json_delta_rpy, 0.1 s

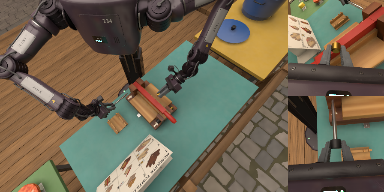R 343 -32 116, -46 38 -80, 65 76 0, 25. L 260 256 173, 52 -69 -51, -83 -27 -48, 21. Base. Camera 579 257 880, -39 -12 -91, -12 99 -8

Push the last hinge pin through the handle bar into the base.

{"right": {"grip": 0.00}, "left": {"position": {"x": -19.3, "y": -9.1, "z": -4.9}, "rotation": {"roll": -2.2, "pitch": 2.6, "yaw": 3.5}, "grip": 0.00}}
